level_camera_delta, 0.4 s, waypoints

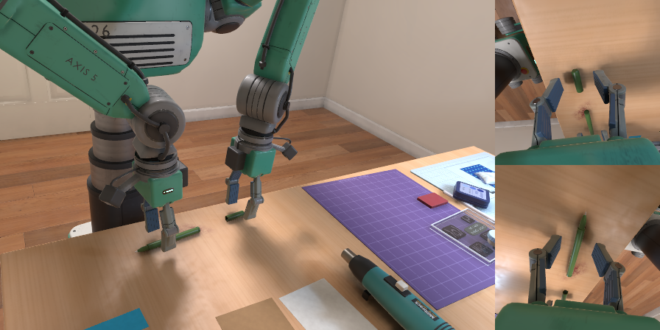R -102 435 532, 4 100 3, -61 0 79, 47. L 34 433 637, -8 100 -6, 61 0 -79, 47. Camera 1213, 5 47 88, 99 -11 0

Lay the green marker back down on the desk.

R485425485500499499521 L515425515500499499521
